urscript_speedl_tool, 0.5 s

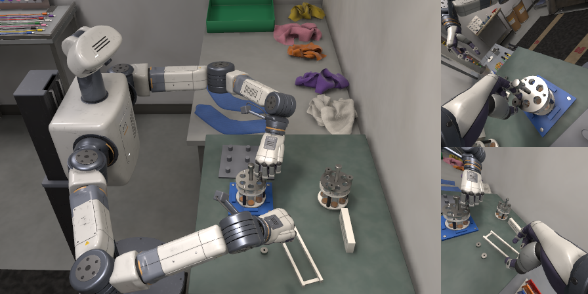R 93 886 703, 2 95 31, 84 -18 51, 23, tips 15 20 124, 15 73 125, 7 44 74, -10 40 66, -22 39 59. L 95 957 985, 0 100 -1, 34 0 94, 0, tips 4 -36 124, 27 -58 126, 7 -44 72, -10 -41 64, -21 -40 57. Camera 1069, -3 65 76, 100 4 0

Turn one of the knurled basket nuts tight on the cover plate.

speedl(in_tool([0.000, 0.000, 0.000, 0.00, 0.00, 0.00]), a=5) # right
rq_move(192) # right
set_thumb([0.000, 0.000, 0.000]) # right
set_index([0.000, 0.000, 0.000]) # right
set_middle([0.000, 0.000, 0.000]) # right
set_ring([0.000, 0.000, 0.000]) # right
set_little([0.000, 0.000, 0.000]) # right
speedl(in_tool([0.000, 0.000, 0.000, 0.00, 0.00, 0.00]), a=5) # left
rq_move(219) # left
set_thumb([0.022, 0.019, 0.000]) # left
set_index([-0.023, -0.018, -0.001]) # left
set_middle([0.000, 0.000, 0.000]) # left
set_ring([0.000, 0.000, 0.000]) # left
set_little([0.000, 0.000, 0.000]) # left
